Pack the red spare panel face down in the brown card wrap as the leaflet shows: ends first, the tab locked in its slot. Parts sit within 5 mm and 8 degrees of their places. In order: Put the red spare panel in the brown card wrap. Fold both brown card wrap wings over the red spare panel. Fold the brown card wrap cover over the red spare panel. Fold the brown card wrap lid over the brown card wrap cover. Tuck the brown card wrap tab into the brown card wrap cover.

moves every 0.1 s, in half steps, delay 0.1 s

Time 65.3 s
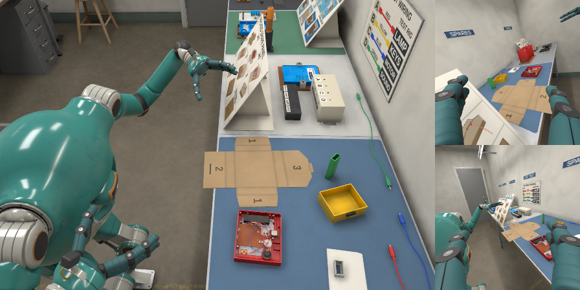C546 R452642335544507589589508455126t500425646i512574647m488574647e391702267 L497664484553507415421540454126t500575645i512426647m488426647e416712518

hold
R500496500 L500496500
R498484500e494482498 L500484500e496482504
R498468500500500498500e488464498 L498468500500500498500e494466504
R498456500e488452498 L498454500e494454504
R498448500e494444496 L500446500e498448506
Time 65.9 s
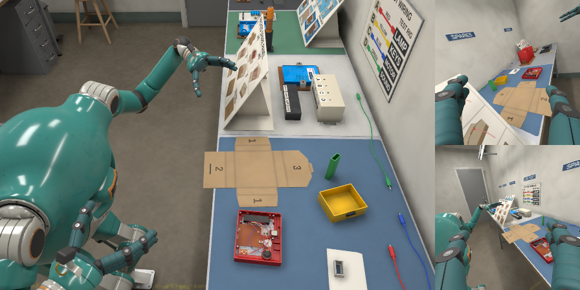C546 R452637335544507589589508455126t500425646i512574647m488574647e390697266 L497659484553506415421541454126t500575645i512426647m488426647e415708518

R498444500e496442494 L500442500500500500500e500446506
R498450502500500498500e494448498 L498450500e498452502
R498456500e492454502 L498456502500500498500e496456498
R498456500e492454504 L498456502e496456498
R498458500e490454504 L498458500e496456498
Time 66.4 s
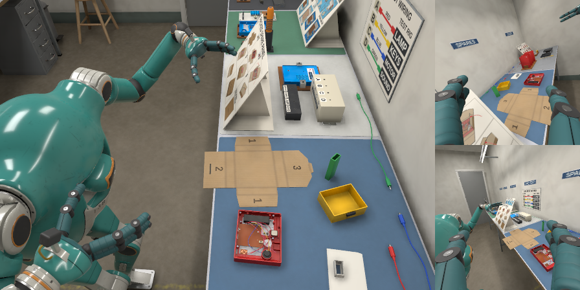C546 R451623335544506589589507455126t500425646i512574647m488574647e389683265 L497645485553505415422542454126t500575645i512426647m488426647e415695519

R498460500e490454504 L500460500e494456498
R498458500e490454504 L500458500e496454498
R500458500e490454504 L498458500e494454498
R500462500e488454506 L500462500e492454496
R502466500e484454505 L502466500e492456496
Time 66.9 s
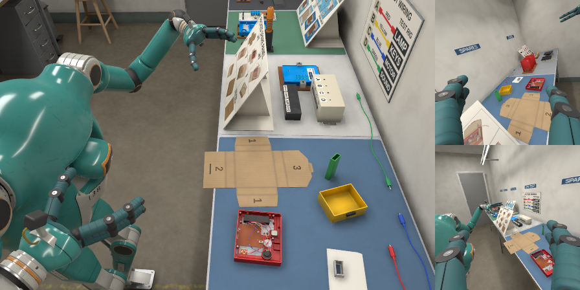C546 R451611335544506589589507455126t500425646i512574647m488574647e386671266 L496633484553505415422542454126t500575645i512426647m488426647e414683519

R504474500e482460507 L502476500500500502500e490460494
R508490498500500504500e484472509 L504492500500500504500e488470494
R508502498 L504506500502500504500
R506506498 L504510500
hold
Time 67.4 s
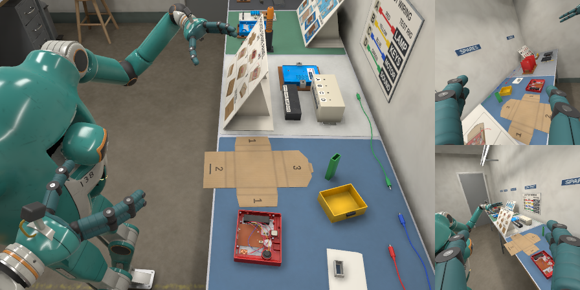C546 R452608335544507590589508456126t500425646i512574647m488574647e383662268 L497631484552507415421540455126t500575645i512426647m488426647e412674518

hold
hold
B501501500
B504506499
B509514498
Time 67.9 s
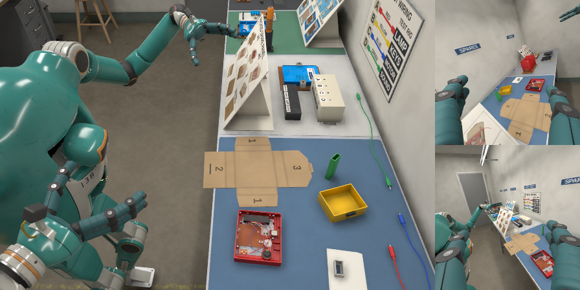C546 R452608335544507589589508455126t500425646i512574647m488574647e383663268 L497630484552507415421541454126t500575645i512426647m488426647e412674518

B514522497
B517528497
B518530497
R500500502 B518528497
B515523497
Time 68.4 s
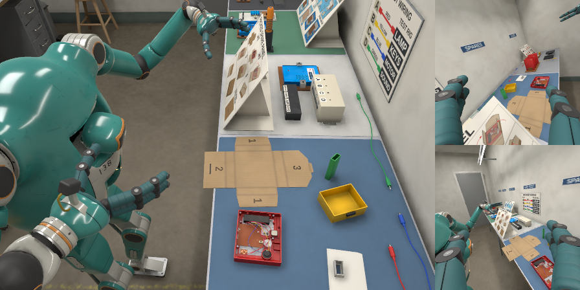C546 R462607347545507589589508454126t500425646i512574647m488574647e390663279 L508630495551507414420540455126t500575645i512426647m488426647e422674528

B510516498
B505508499
R494498496500500500500
hold
hold
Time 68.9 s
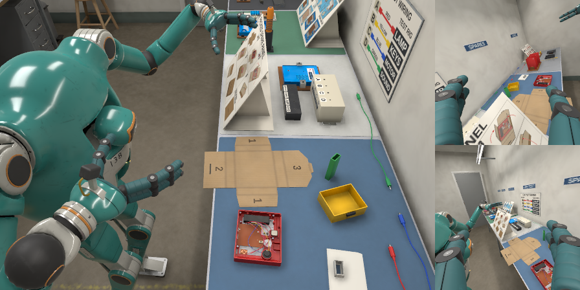C546 R466608352546507589588508454126t500425646i512574647m488574647e396663286 L513630500551507414420541456126t500575645i512426647m488426647e429674535

hold
hold
Rt500499499i500501499m500501499
Rt500493496i500508496m500508496
Rt500483490i500518491m500518491
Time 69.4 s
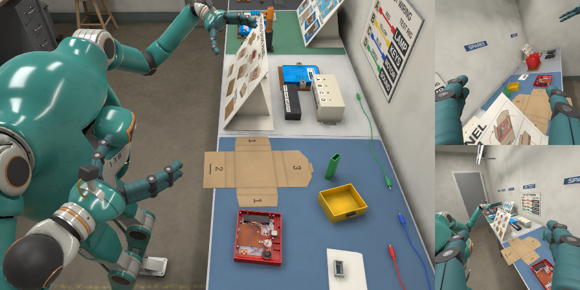C546 R466608351546507589588508454126t500425645i512574646m488574646e395663285 L513630500551507414420541456126t500575645i512426647m488426647e428674534

R500500500t500477483i500524485m500524485 L500500500
Rt500479483i500521485m500521485
Rt500488489
hold
hold
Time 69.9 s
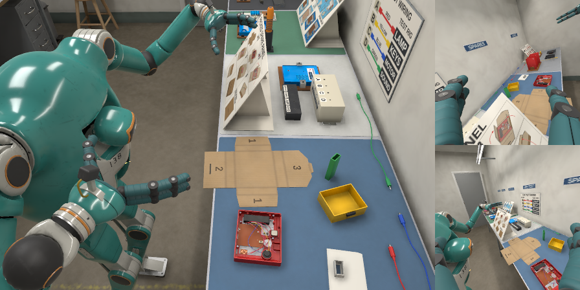C546 R466608351546507589588508454126t500399626i512601630m488601630e395663285 L513630500551507414420541456126t500575645i512426647m488426647e428674534

hold
R532532501494510508500t500502502i500498501m500498501 L498506490498494514500t500493500i500507500m500507500
R564564499486520516500t500504504i500496503m500496503 L496510478495488528500t500488500i500512500m500512500
R576578499484526518500t500503503 L494516474493486534500t500489500i500512500m500512500
R576578501484526518500t500504503i500496503m500496503 L494518474493486534500t500491500i500511500m500511500
R572578505484526518500t500510507i500491506m500491506 L496522474495486534500t500493500i500511500m500511500
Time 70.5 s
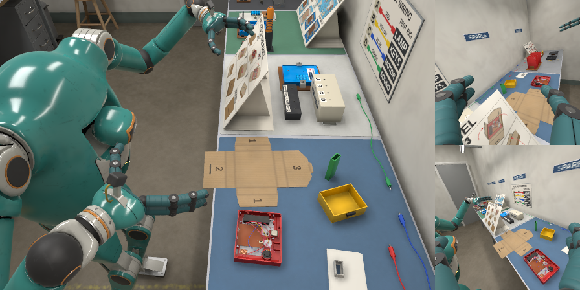C546 R477619351554518582581512443126t500401629i512598632m488598632e394659283 L513632496555513417418526449110t500564646i512437647m488437647e424673537

R568578505484526516500t500503502i500499500m500499500 L496524474495486534500t500494500i500511500m500511500
R564578507484526516500t500498499i500502498m500502498 L496528474493488534500t500494500i500511500m500511500
R560578509482526518500t500496497e534470491 L496530474493486532500t500494500i500511500m500511500
R554576511484528520500e544482499 L496532474493486532500t500493500i500511500m500511500
R550576511486528520500 L496532474493486534500t500492500i500511500m500511500
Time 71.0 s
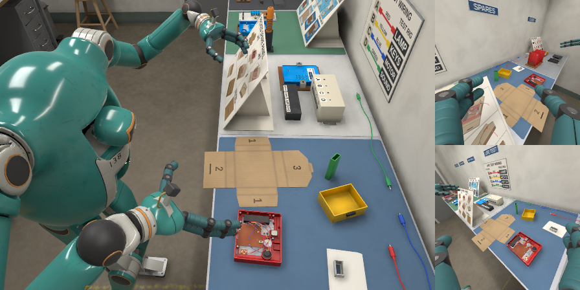C546 R495641352566539564564514425126t500404631i512596633m488596633e399651280 L512640489559527424421497438085t500555646i512453647m488453647e419669541

R548576513486528520500 L496534474495486534500t500491500i500512500m500512500
R546580515488530522500 L496536474495488534500t500491500i500512500m500512500
R544578519488530522500 L496538474495488534500t500491500i500512500m500512500
R544578521488530522500 L499540472497486534500t500491500i500506500m500506500
R542576521490530522500 L499544472497486534500t500489500i500506500m500506500
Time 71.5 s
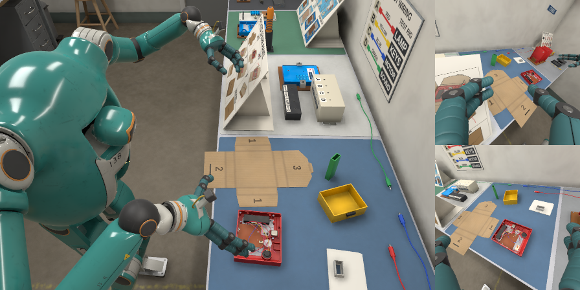C546 R508662355570559540539514409126t500403630i512596633m488596633e415654285 L510650482556543429434471430055t500542646i512470647m488470647e418664544

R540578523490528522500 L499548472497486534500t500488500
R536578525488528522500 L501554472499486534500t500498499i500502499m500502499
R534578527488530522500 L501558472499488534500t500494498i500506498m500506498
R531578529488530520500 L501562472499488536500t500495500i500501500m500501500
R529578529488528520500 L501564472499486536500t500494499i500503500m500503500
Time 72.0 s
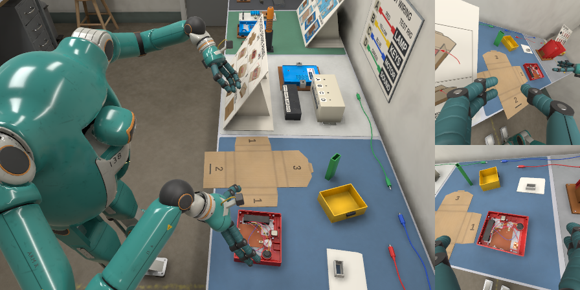C546 R518684361564576514511509401126t500403630i512596633m488596633e433664300 L510664474548559435456452424037t500531645i512477646m488477646e422659546

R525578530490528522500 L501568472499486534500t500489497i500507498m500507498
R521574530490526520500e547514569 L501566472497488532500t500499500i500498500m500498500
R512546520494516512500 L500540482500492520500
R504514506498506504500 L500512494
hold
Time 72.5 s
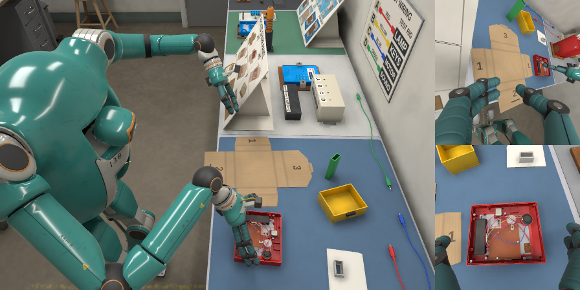C546 R524702367551586494488500401126t500403630i512596633m488596633e445669317 L510680468536571439480443421028t500523645i512478646m488478646e430660544

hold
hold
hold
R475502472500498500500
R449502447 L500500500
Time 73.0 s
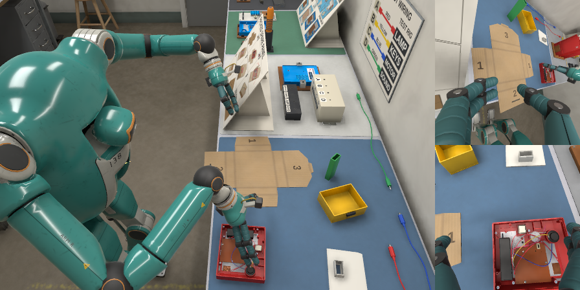C546 R524702367551586494487500401126t500403630i512596633m488596633e445669317 L510680467536571440480443420032t500525645i512476646m488476646e430660544

R449506447500496500500
R465510465
R482528484500498502500
R496544496500498500500e484510494
R500548500
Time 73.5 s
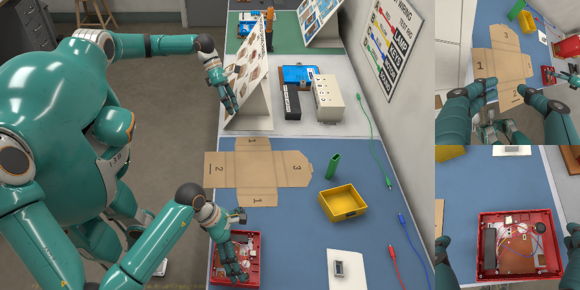C546 R514705357551586495490500401126t500403630i512596633m488596633e434671307 L510680467536571440480443420032t500525645i512476646m488476646e430660544

R500536498
R498522502
hold
hold
hold
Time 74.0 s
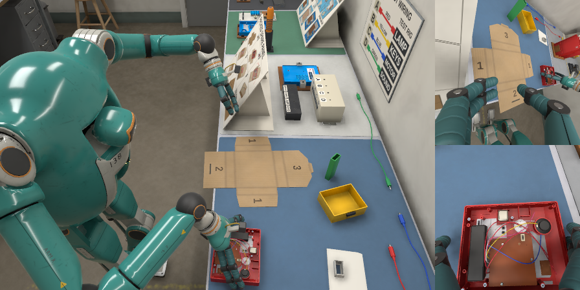C546 R514713357551586495490500400126t500403630i512596633m488596632e432674308 L510680467536571440480443420032t500525645i512476646m488476646e430660544

R502468500
R500440500
R488446494
R476476490500502502500
R482512492e486500490
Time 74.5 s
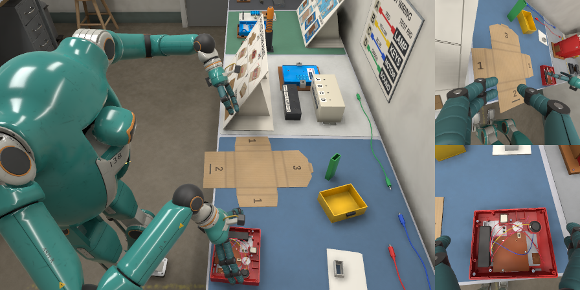C546 R512704356551586495490500400126t500403630i512596633m488596632e433671306 L510680468536571440480443420032t500525645i512476646m488476646e430660544

R494540496e484508498
R500546498
R500536500
R500518502
hold
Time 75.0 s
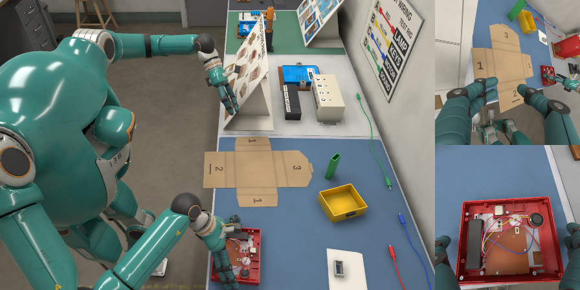C546 R511712356551586495489500401126t500403630i512596633m488596632e430673306 L510680467536571440480443420032t500525645i512476646m488476646e430660544

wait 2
Rt500507506i500491506m500491506
Rt500511509i500488509m500487509
Rt500511509i500488508
Rt500512508i500489507m500489507
Rt500505503m500500499
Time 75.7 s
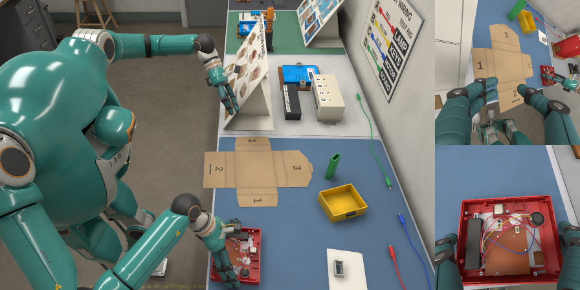C546 R511712356551586495489500401126t500412638i512586640m488587639e429673306 L510680467536571440480443420032t500525645i512476646m488476646e430660544

Rt500502501i500498501m500497502
Rt500509505i500493503m500490505
Rt500518508i500486506m500483508
R500502500t500525510i500481507m500479509
Rm500480508
Rt500524509
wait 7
R500494500
R500476502
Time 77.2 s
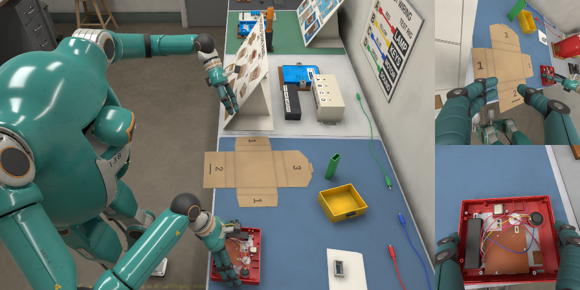C546 R510712356551586495489500401126t500415639i512582642m488584640e430673306 L510680467536571440480443420032t500525645i512476646m488476646e430660544

R506452518
R511436546500498498500
R517444570e559486541
R517470580500496500500
R518490584
